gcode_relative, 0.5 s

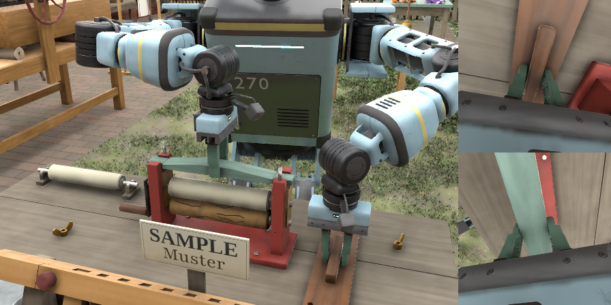R 486 -61 180, 0 0 -100, 99 -12 0, 39. L 540 184 29, 0 0 -100, -13 -99 0, 26. Base. Camera 1323 136 581, -90 -19 -39, -20 98 -1

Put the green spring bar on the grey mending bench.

T1 G91 G1 X-54.0 Y-21.1 Z70.8 A0.0 B0.0 C0.0 S29.4
T2 G91 G1 X-10.7 Y7.3 Z70.9 A0.0 B0.0 C0.0 S48.6
